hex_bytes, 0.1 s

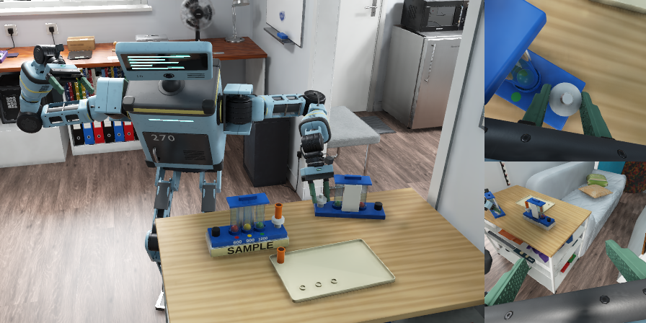R -571 553 1615, 64 42 -64, -59 -25 -76, 110. L 295 926 1513, 14 84 -53, -97 0 -25, 40. Base. Camera 975, 0 46 89, 100 -1 0

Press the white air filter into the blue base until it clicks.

8008008008008008000008197FF7D4806823803BCE800800800
